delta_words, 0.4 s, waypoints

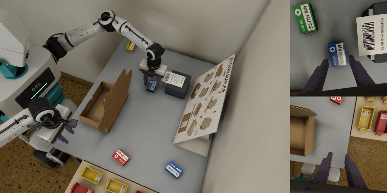R -297 848 325, 2 100 5, -38 5 -92, 34. L 61 967 673, -1 100 0, 93 1 -36, 56. Base. Camera 1010, 2 85 52, 100 -3 0

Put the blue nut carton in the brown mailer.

R right 0 L down 28 near 2 tipaway 0 close 5 B500500500
